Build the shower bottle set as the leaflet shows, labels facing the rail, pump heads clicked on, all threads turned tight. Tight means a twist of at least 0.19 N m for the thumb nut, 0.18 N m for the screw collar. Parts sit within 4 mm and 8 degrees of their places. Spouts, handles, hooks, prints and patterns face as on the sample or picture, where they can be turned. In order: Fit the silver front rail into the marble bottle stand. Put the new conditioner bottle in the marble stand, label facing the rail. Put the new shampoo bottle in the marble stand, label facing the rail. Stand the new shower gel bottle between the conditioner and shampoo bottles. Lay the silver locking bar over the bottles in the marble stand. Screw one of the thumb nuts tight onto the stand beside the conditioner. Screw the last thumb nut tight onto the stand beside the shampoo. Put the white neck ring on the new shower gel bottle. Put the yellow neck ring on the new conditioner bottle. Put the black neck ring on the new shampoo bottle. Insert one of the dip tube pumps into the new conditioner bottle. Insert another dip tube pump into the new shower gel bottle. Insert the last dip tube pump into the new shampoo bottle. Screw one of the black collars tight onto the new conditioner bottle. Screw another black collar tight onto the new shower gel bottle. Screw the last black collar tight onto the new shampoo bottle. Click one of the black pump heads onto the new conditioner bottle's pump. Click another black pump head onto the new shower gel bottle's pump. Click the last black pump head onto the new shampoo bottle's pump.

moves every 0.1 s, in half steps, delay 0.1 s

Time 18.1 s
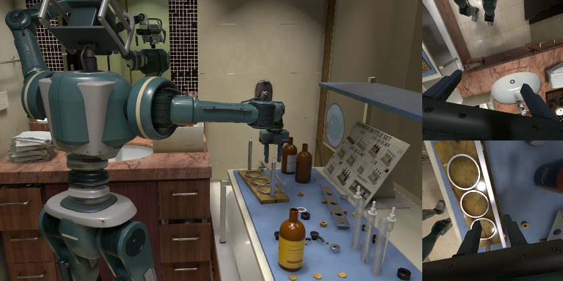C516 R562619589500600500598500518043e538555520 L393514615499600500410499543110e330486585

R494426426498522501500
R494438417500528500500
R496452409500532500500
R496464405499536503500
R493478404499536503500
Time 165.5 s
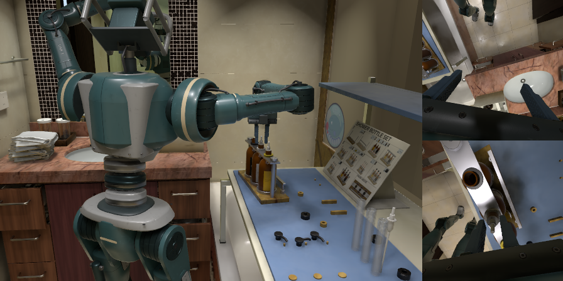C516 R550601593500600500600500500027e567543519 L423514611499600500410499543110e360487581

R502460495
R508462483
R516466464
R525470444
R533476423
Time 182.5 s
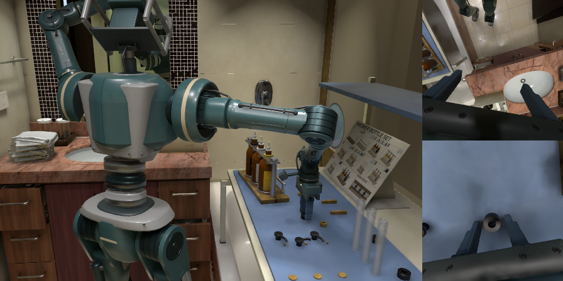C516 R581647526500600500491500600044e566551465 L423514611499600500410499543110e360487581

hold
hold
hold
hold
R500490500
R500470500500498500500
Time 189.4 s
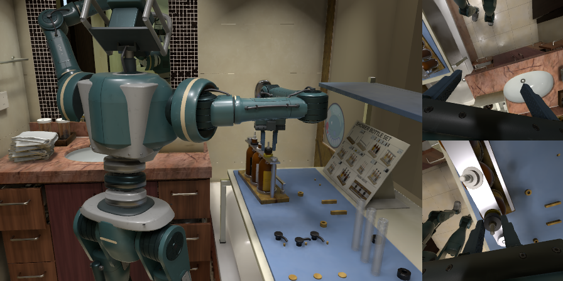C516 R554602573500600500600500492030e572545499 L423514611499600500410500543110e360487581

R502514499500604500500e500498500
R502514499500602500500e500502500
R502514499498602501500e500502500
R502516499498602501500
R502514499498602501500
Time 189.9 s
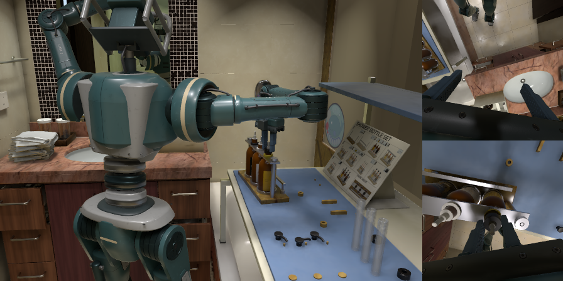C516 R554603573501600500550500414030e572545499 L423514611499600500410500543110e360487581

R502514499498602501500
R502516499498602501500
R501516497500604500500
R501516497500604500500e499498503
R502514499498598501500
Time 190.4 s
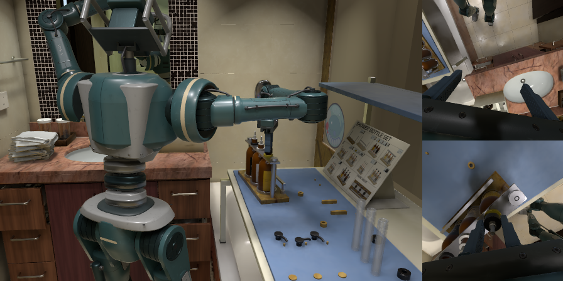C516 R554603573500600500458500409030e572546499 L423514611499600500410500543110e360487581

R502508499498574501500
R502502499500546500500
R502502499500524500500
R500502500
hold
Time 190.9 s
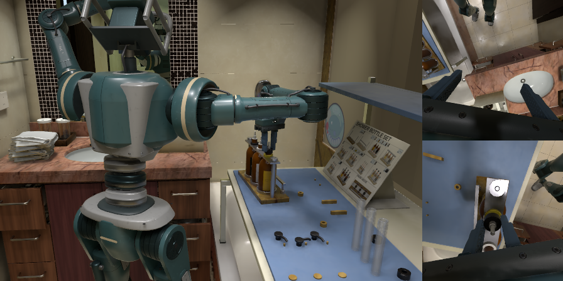C516 R554603573500600499415500448030e572545499 L423514611499600500410499543110e360487581

hold
R500502500500500500510
hold
hold
hold
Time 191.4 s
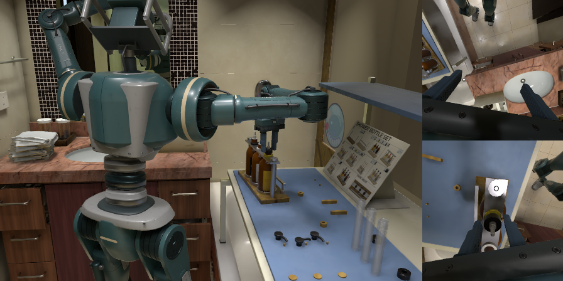C516 R554603573500600499414500448040e572545499 L423514611499600500410499543110e360487581

R500498500500492500500
R500500500500458500500
R500500500500420500500
R500500500500402500500
R500500500500400500500
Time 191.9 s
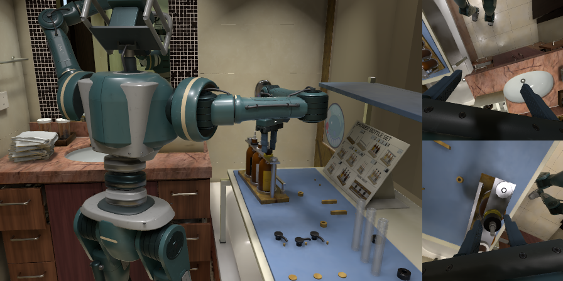C516 R554603573500600499435499424040e572545499 L423514611499600500410499543110e360487581

R500500500500400500500e500494500 Le500502500
R500500500500400500500
R500500500500398500500
R500500500500400500500
R500500500500400500500
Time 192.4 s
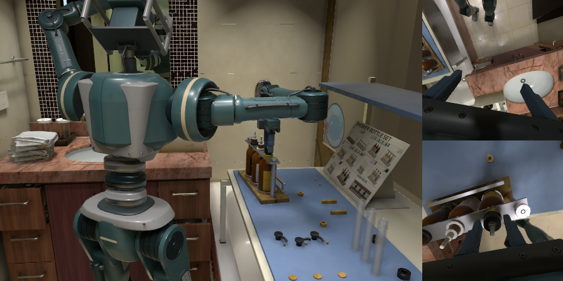C516 R554603573500600499525499403040e572545499 L423514611499600500410499543110e360487581

R500502500500400500500
R500500500500398500500e499494498
R500500500500400500500
R501500502500400500500
R500500500500400500500
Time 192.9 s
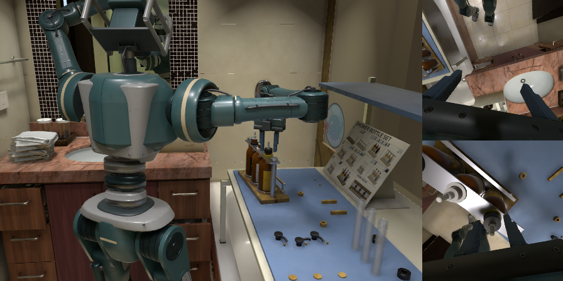C516 R554603573501600500593499464040e572545499 L423514611499600500410499543110e360487581

R500500500500398500500
R500500500500400500500
R500500500500400500500e499496503
R500500500500400500500
R500500500500400500500
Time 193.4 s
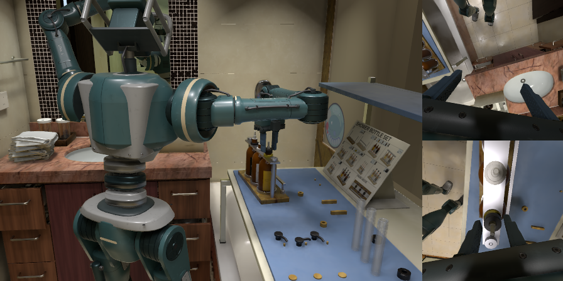C516 R554603573500600500583500556040e572545499 L423514611499600500410499543110e360487581

R500502500500400500500
R500500500500402500500
R500500500500400500500e499496503
R500500500500400500500
R500500500500400500500
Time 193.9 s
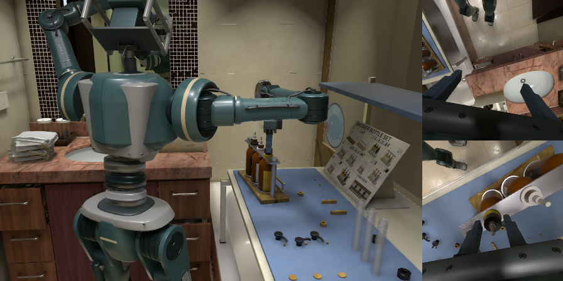C516 R554603573500600500502500600040e572545499 L423514611499600500410499543110e360487581

R500500500500400500500
R500500500500400500500
R500500500500400500500e499498503
R500500500500400500500
R500500500500400500500
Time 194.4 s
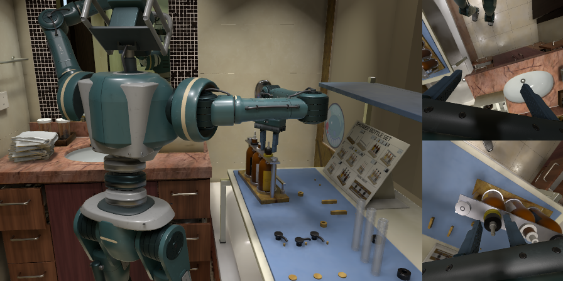C516 R554603573499600500420500559040e572546499 L423514611499600500410499543110e360487581

R500500500500406500500
R500500500500442500500
hold
hold
hold
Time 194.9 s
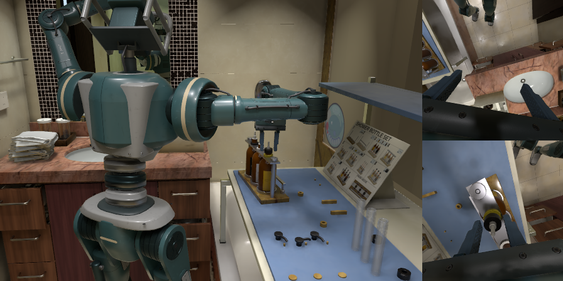C516 R554603573499600500400499499040e572546499 L423514611499600500410499543110e360487581

hold
R500500500500500500481
hold
hold
hold
R500502500500502500500
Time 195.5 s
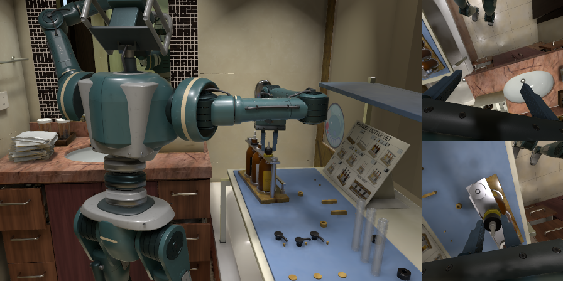C516 R554603573499600500400499499031e572546499 L423514611499600500410499543110e360487581

R500506500500514500500
R500512500500532500500e498496501
R500514500500562500500
R500514500500588500500
R500514500498598501500
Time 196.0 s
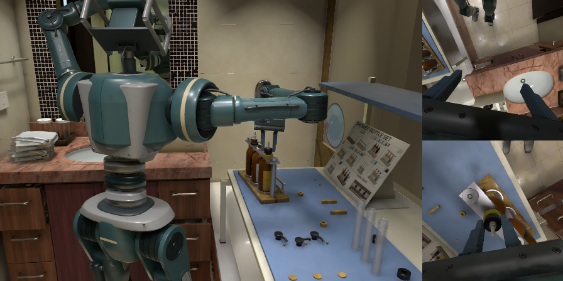C516 R554603573500600500406500534030e572545499 L423514611499600500410500543110e360487581

R500514500498600501500
R499514498500602500500
R499514498500604500500e500496496
R502514499499602503500
R500514500499600503500
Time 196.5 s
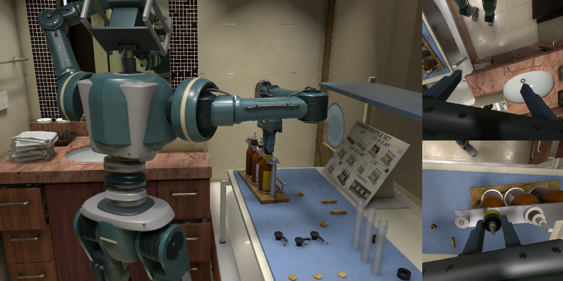C516 R554603573500600500473500596030e572545499 L423514611499600500410499543110e360487581

R499514498500602500500
R499514498500602500500
R502514499499602503500
R502514499499600503500
R499514498500602500500e499498498
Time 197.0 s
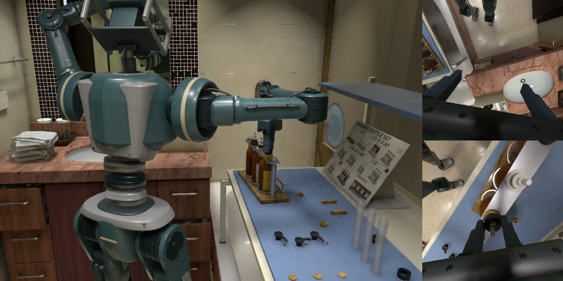C516 R554603573500600500564500577030e572546499 L423514611499600500410500543110e360487581

R499514498500602500500
R500514500500602500500
R502514499500602500500
R501514497501602502500
R501514497501602502500
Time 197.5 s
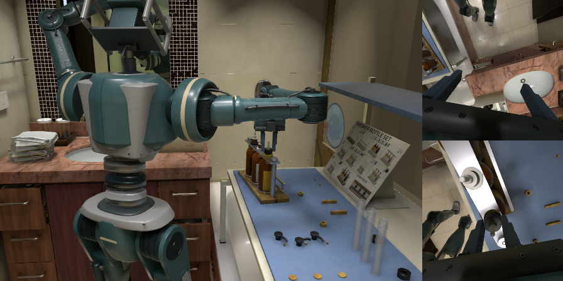C516 R554603573501600500600499493030e572546499 L423514611499600500410500543110e360487581

R500516500498602501500e499498503
R500516500498602501500
R499520498500602500500
R499522498501602502500
R499526498499602503500
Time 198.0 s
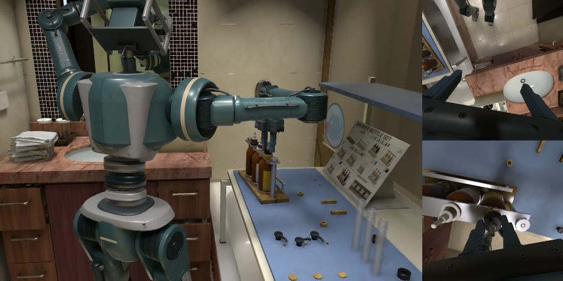C516 R554603573501600500551499414030e572546499 L423514611499600500410500543110e360487581

R499526498499596503500
R499514498499574503500
R499502498499546503500e499494498
R499500498499522503500
R499500498500508500500
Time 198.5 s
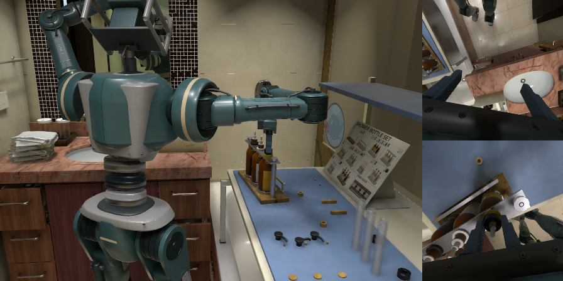C516 R554603573500600499486500401030e572546499 L424514611499600500410499543110e360487581

R499500498500502500500
hold
hold
R500500500500500500510
hold
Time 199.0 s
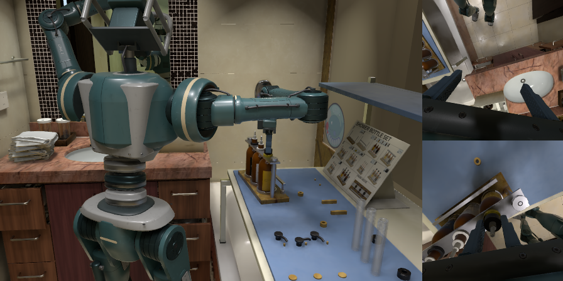C516 R554603573500600499485499401030e572545499 L423514611499600500410499543110e360487581

hold
hold
R500500500500494500500
R500500500500458500500
R500500500500422500500
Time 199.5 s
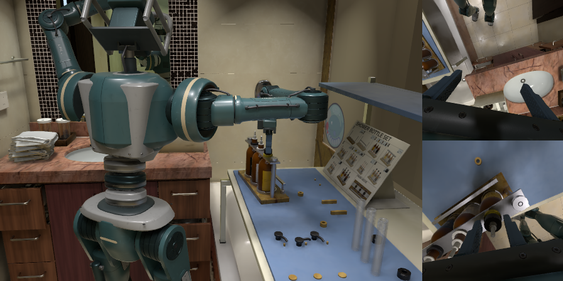C516 R554603573500600499491500400040e572545499 L423514611499600500410499543110e360487581

R500500500500406500500
R500500500500402500500
R500500500500402500500
R500500500500402500500e499492498
R500502500500402500500
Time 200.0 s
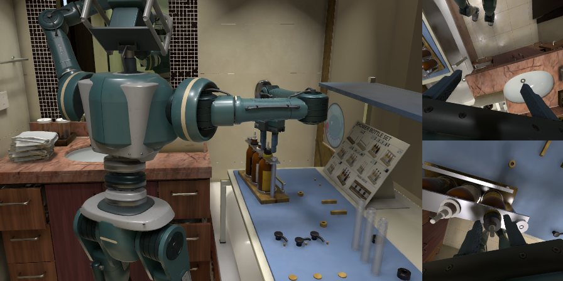C516 R554603573500600500572500431040e572546499 L423514611499600500410499543110e360487581

R498500501500402500500
R500500500500402500500
R500500500500402500500
R500500500500404500500
R500500500500402500500
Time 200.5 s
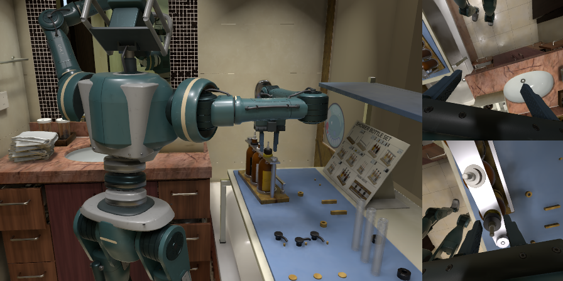C516 R554603573500600500599500516040e572546499 L423514611499600500410499543110e360487581

R500500500500402500500e499496503
R500500500500410500500
R500500500500442500500
hold
hold
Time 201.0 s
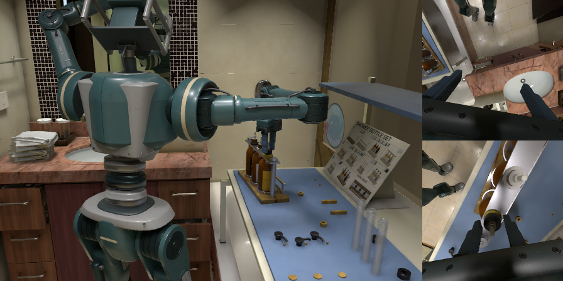C516 R554603573500600500563500577040e572546499 L423514611499600500410499543110e360487581

hold
R500500500500500500481
hold
hold
hold
hold
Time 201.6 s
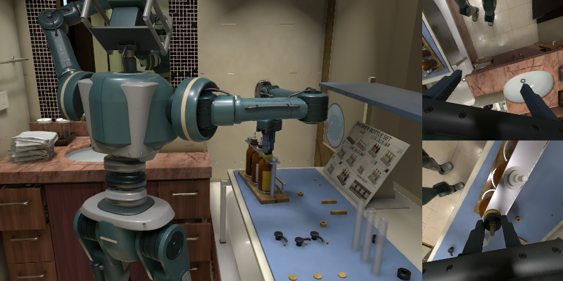C516 R554603573500600500563500577031e572546499 L423514611499600500410499543110e360487581

hold
R500508500500508500500
R500522500500522500500
R500528500500548500500
R499530498498580501500
R501530497498598501500
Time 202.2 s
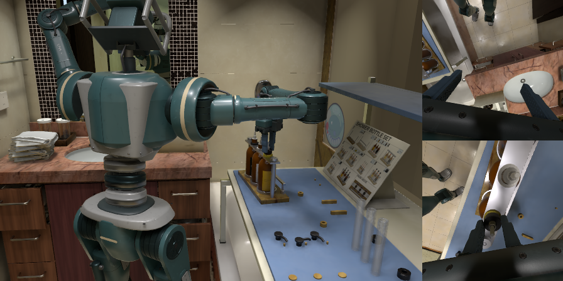C516 R553603573501600501577499564030e572546499 L423514611499600500410500543110e360487581

R501530497498602501500e502504499
R499528498499604503500e502504499
R499528498499606503500e500506500
R499526498499606503500e501508502
R499524498498606501500e499506503
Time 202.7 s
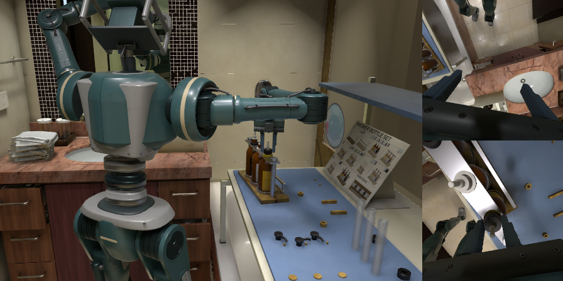C516 R553604573501600501597500474031e572546499 L423514611499600500410500543110e359487581

R499522498498606501500e499506503
R499522498497606503500e501506502
R499520498497592503500e497506503
R497520499499568503500e498502501
R499520498499542503500
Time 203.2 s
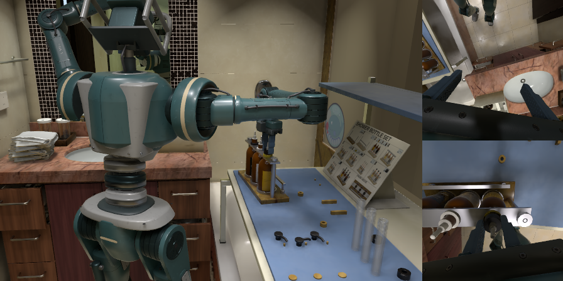C516 R553605573501600500535500406030e572546499 L423514611499600500410500543110e360487581

hold
hold
hold
R497524499498512501500
R497526499498526501500
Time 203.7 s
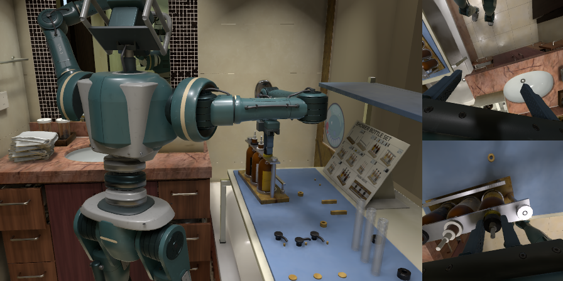C516 R553605573501600500517500401030e572546499 L423514611499600500410500543110e360487581

R499528498499546503500
R499528498499566503500
R497528499499576503500
R498526501499574503500
R500526500497558503500
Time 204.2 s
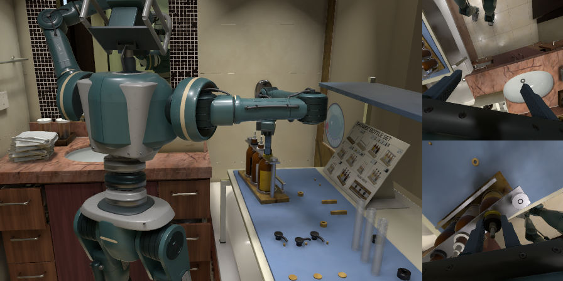C516 R553605573501600501471501404030e572547499 L423514611499600500410500543110e360487581

R500526500497542503500
R499526498499522503500
hold
hold
hold
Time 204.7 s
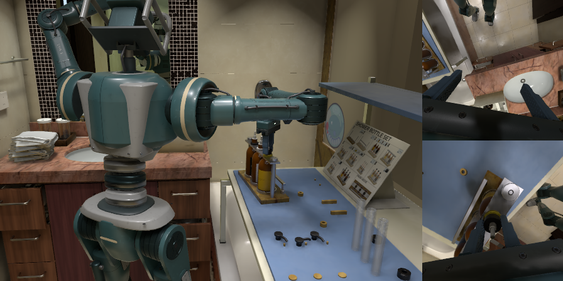C516 R553605573501600501443501418030e572547499 L423514611499600500410500543110e360487581

hold
R499512498
R499500498
R499498498
R499498498498496501500
R499500498498466501500
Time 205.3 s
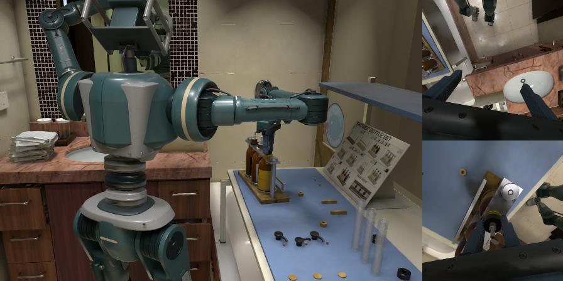C516 R553604573501600500443500418030e572547499 L424514611499600500410499543110e360487581

R500500500498434501500e498494501
R499502498498420501500
R499500498498418501500
R499502498498416501500
R502502499498422501500
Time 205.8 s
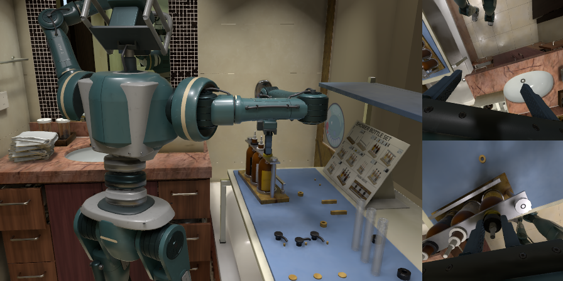C516 R553604573501600500504500400030e572546499 L423514611499600500410499543110e360486581

R502502499498454501500
R499502498498484501500
hold
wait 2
R500508500
R500514500
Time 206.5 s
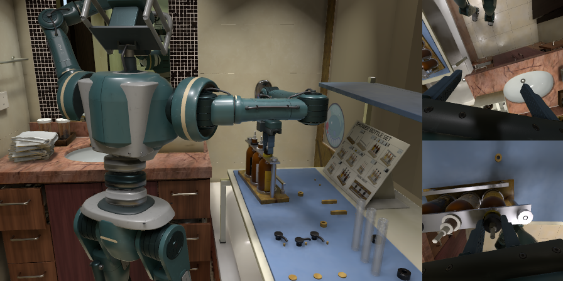C516 R553604573500600500533500406030e572547499 L423514611499600500410499543110e360486581

R500518500
R500520500498502501500
R500522500498514501500
R500522500498526501500
R502520499498532501500e501500502
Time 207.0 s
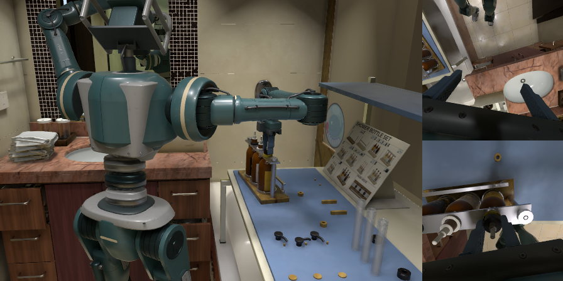C516 R553605573500600500529500404030e572547499 L423514611499600500410500543110e360486581

R502520499498532501500e502500499
R499514498498522501500
R501508497
R501502497
R499498498
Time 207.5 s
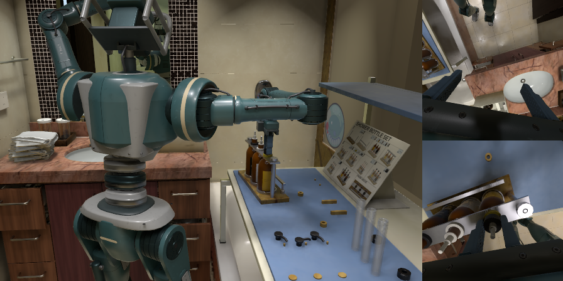C516 R553605573500600501510501401030e572547499 L423514611499600500410500543110e360487581

hold
R500500500
hold
hold
R500500500500500500515
hold
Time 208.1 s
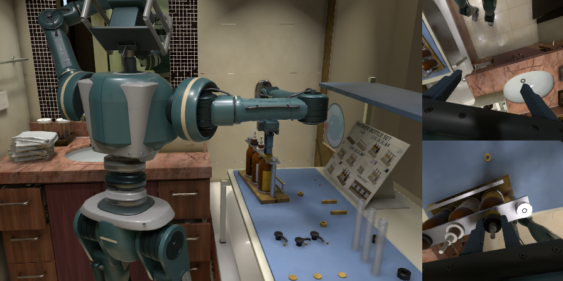C516 R553604573500600500509500400030e572546499 L423514611499600500410499543110e360487581

R500500500
hold
R500498500
R503486501
R508472498
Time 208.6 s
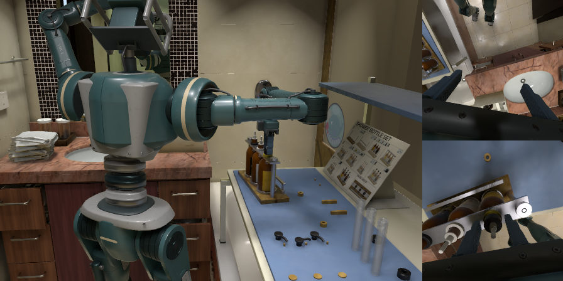C516 R553604573500600500509500400045e572546499 L423514611499600500410499543110e360487581

R520470495500496500500
R534476493500492500500
R553488486500482500500
R571502476500472500500
R582516467500464500500
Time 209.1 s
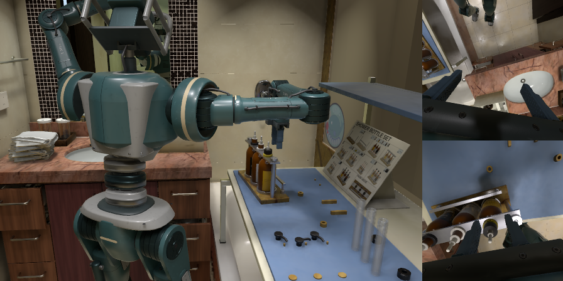C516 R563598570500600500520500402045e572545496 L423514611499600500410499543110e360487581

R584524459499458498500
R582530453499454498500
R577536451500452500500
R570536450500452500500
R568536447500452500500
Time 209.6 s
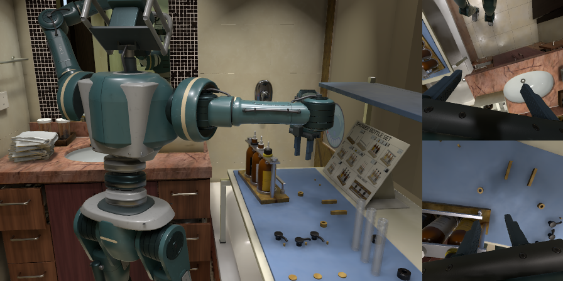C516 R585606557500600500558500418045e571547484 L423514611499600500410500543110e360487581

R564538444500452500500
R562538443499452498500
R560538439499452498500
R558538436500452500500
R556540430500452500500
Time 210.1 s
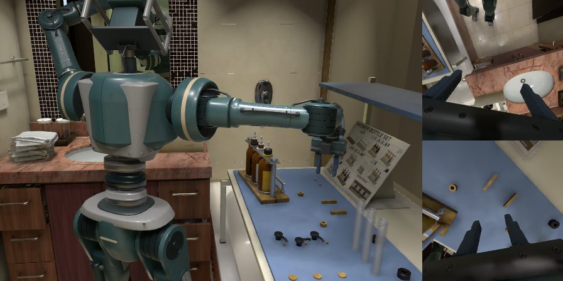C516 R602617541500600499588500452045e569549475 L423514611499600500410500543110e360487581

R554542426500452500500
R552540423500454500500
R551540419502454499500
R545540417502458499500
R542538414500460500500
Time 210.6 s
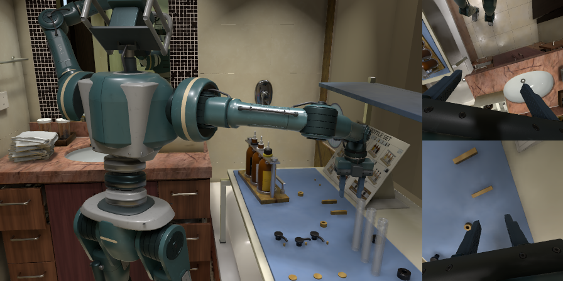C516 R616628519500600500600500494045e567549467 L423514611499600500410499543110e360487581

R539536413500464500500
R535534413499470498500
R526532418499476498500
R518528430500482500500
R512524450500490500500
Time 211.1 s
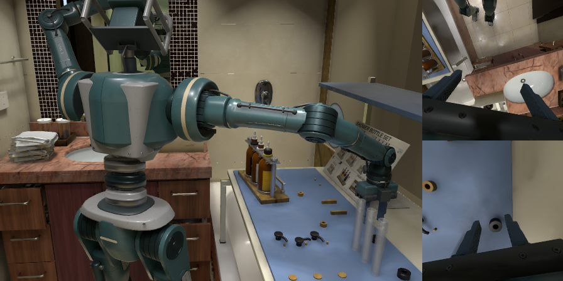C516 R625638495500600500597500523045e565549463 L423514611499600500410499543110e360487581

R506520471500496500500
R502512486
hold
hold
hold
R500510500
